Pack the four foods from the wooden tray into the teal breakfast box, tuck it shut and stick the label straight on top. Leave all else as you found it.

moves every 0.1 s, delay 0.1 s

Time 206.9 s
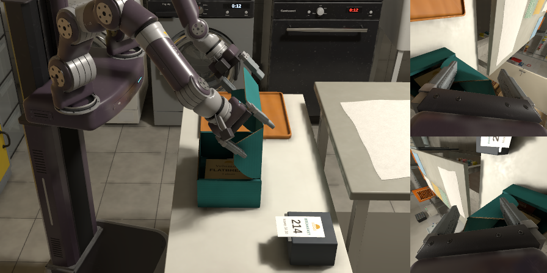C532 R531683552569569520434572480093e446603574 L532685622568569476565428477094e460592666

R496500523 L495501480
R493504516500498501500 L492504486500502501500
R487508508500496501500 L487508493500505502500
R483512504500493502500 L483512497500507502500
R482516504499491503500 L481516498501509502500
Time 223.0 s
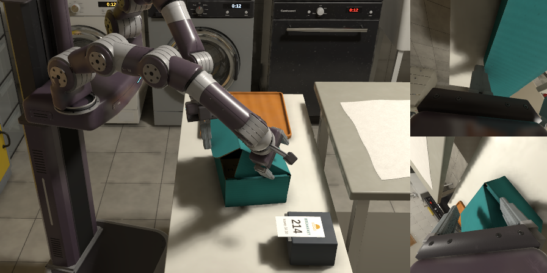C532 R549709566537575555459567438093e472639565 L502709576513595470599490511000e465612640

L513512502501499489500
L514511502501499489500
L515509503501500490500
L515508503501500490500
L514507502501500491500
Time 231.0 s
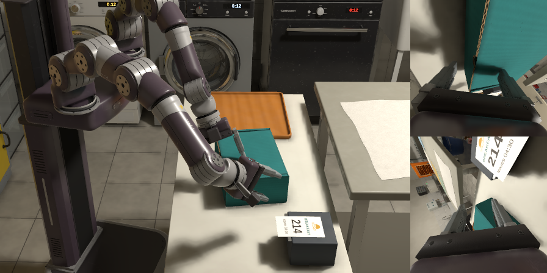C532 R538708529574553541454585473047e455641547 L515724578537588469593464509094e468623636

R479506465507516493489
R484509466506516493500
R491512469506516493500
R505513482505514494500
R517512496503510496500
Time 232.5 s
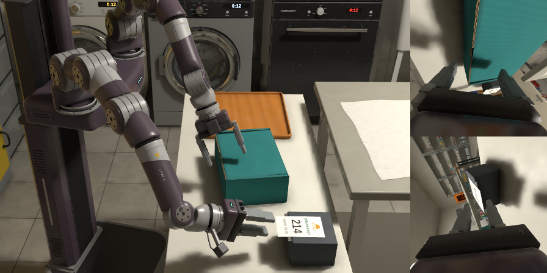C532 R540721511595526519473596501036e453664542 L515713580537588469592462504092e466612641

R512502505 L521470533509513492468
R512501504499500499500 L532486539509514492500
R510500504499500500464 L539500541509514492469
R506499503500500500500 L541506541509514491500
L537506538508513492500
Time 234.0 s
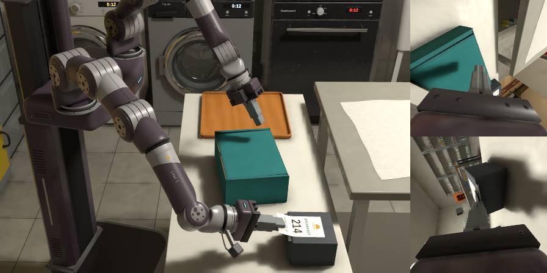C532 R547720513592533520466594501000e457660544 L542707609545585474574448459000e478608656

R504482500500501513500 L499498501500500499500
R505480500499500511500 L498499501
R505479501499500508500
R506476502500500505500
R504473502
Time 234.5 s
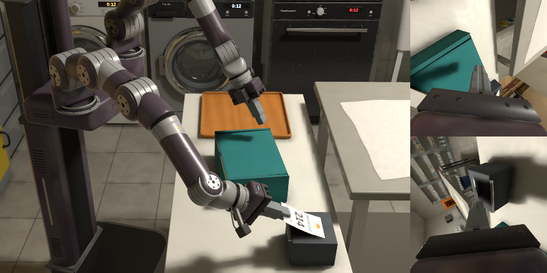C532 R549711512584550519449586501000e459648546 L543707610546585474574447458000e478608656

R502468502
R499464503500499499500
R496463508500499497500
R490473523500499496500
R485486538500498495500
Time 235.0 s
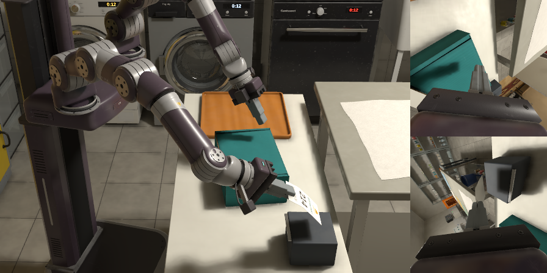C532 R550694514585549520450587501000e457633549 L543707610546585474574447458000e478608656

R483495547500498495500
R483501550500498496500
R483503551500497496500
R482503550501497496500
R482502549501497495500
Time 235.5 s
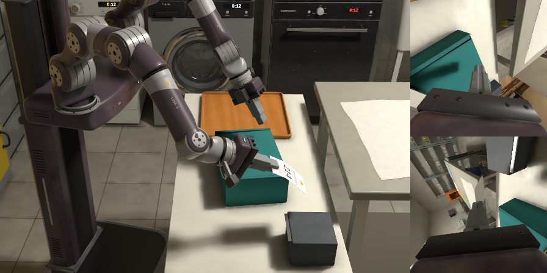C532 R541693539588541522458591499000e453621561 L543707610546585474574447458000e478608656

R483503550500497495500
R483503550500497496500 L499499501
R483502550500497496500
R482503551500497496500
R483503550501497495500
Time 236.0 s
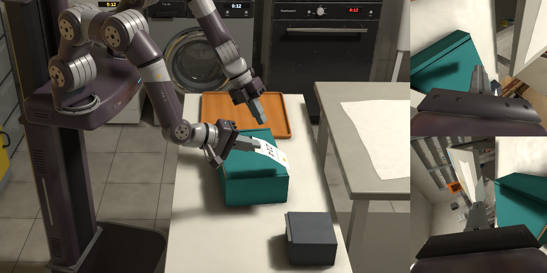C532 R533694565591534525465594498000e451616572 L543707610546585474574447458000e478608656

R483503550501497495500
R483504547500497496500
R487509536500498497500
R492514522
R496511510500499499500
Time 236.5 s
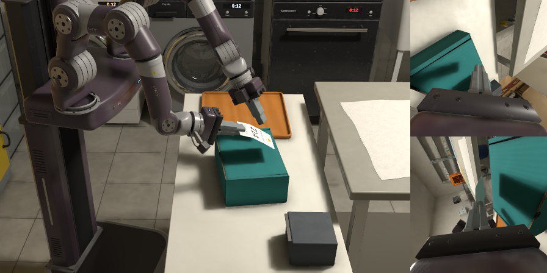C532 R525698587592528529472596498000e452618580 L543707610546585474574447458000e478608656

hold
hold
hold
R497507502500500499500 L499502491
R496515502501500498500 L500505480
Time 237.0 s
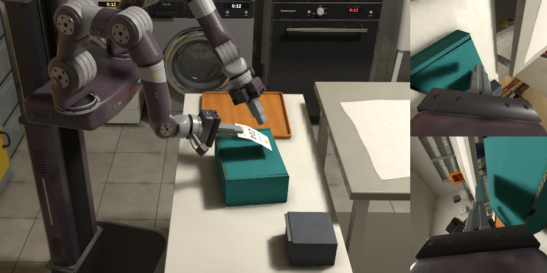C532 R525700589592527529473596497000e453621580 L543707609546585474574447458000e478609655

R495519500501500497500 L501507471
R495519500500500497500 L501508468
R494519501500500497500 L500511469
R494519501500500498500 L500513475
R495516501500500498500 L500516487
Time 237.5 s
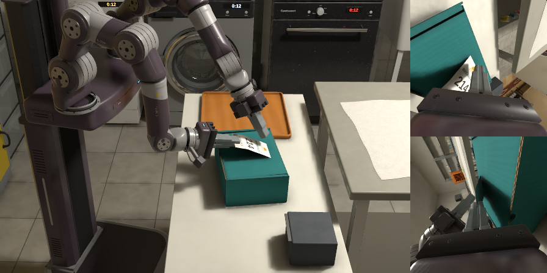C532 R522711589593522530478597498000e457632577 L543713594546585474574447458000e480619645

R496513501500500498500 L500516496
R497508501 L499513501
L499509502
R499497501
R499496501500500500515
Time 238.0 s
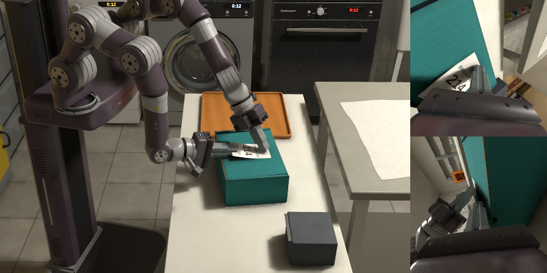C532 R521716589593520530480598498000e458637576 L543719591546585474574447458000e481623643

R499495501
R499496501
R499497501
hold
L499500501
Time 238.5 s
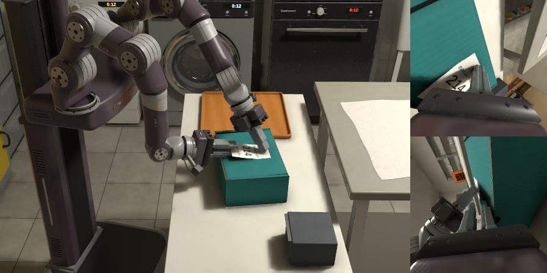C532 R521714588593520530480598498015e457636576 L543719591546585474574447458000e481623643

hold
hold
hold
R490498498
R480498495
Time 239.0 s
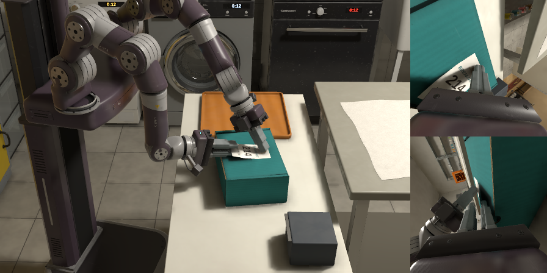C532 R520714588593520530479598498015e457635575 L543720591546585474574447458000e481623643

R475497492
R474495489 L499499501
R479488477 L497493501
R486481465500500500508 L493487501
R491476457 L484489499
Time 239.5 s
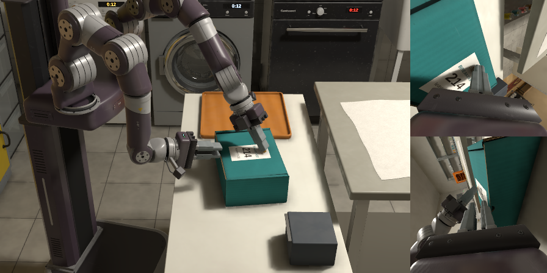C532 R508710578593520530479598498024e447631566 L542717591546585474574447458000e480621644

R494475453500500500523 L476497499
R497476452 L477504498
R499478454500500500513 L483508499
R500483464 L491509500
R501487474 L497508502
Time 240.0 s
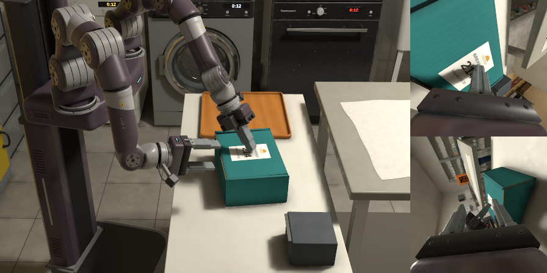C532 R506699554593520530479598499060e438623557 L533719590546585474573447458000e475621643

R501492487 L499504502
L499500502
L497494502
L494488502
L485490500
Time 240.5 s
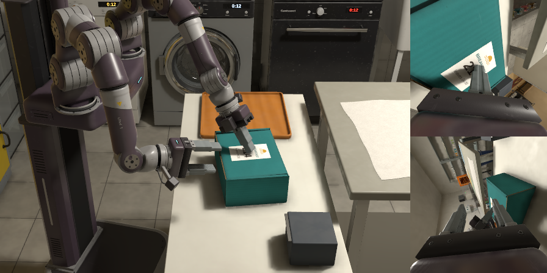C532 R507697550593520530479598498060e437623556 L532718590546585474574447458000e474619643

L477497499
L478503498
R499499501 L484507499
L491509500
L497508501
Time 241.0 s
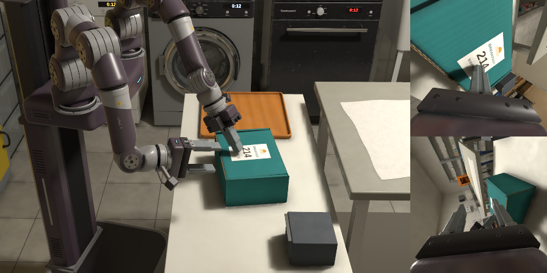C532 R506697550593520530479598498060e437623556 L523719589546585474573447458000e469620643

hold
hold
hold
L499489502
L499476503500500501514
L499465508
